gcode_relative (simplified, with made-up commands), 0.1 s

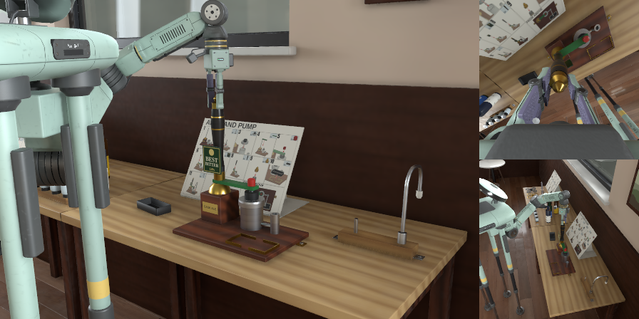R 584 -302 368, -1 -1 -100, -87 -50 1, 30. Base. Camera -782 -620 522, 96 18 -23, 18 -98 -2

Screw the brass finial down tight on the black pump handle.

G91 G1 X0.0 Y0.0 Z0.0 A0.0 B0.0 C0.0 S45.0
